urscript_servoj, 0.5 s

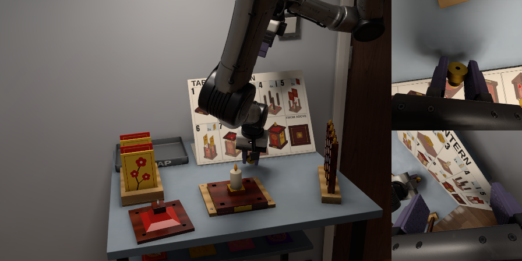R joints 11 44 -33 138 -151 102 32, 364 -240 369, 34 -3 -94, 32 -94 14, 94. L joints 20 5 -80 69 15 -56 10, 312 -76 42, 18 -19 -97, 90 43 8, 27. Torso joints 621. Base. Camera -301 895 593, 61 -70 -36, -77 -64 -6
servoj([0.1854, 0.7683, -0.5715, 2.4074, -2.6379, 1.7803, 0.5523]) # right
rq_move(0) # right
servoj([0.3577, 0.0809, -1.4021, 1.2098, 0.2606, -0.9831, 0.1686]) # left
rq_move(181) # left
set_torso([0.621])
set_base([0.000, 0.000, 0.0000])

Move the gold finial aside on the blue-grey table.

servoj([0.4879, 0.0516, -1.6815, 1.2040, 0.2693, -0.9949, -0.2630]) # left
rq_move(254) # left
set_base([0.000, 0.000, 0.0002])
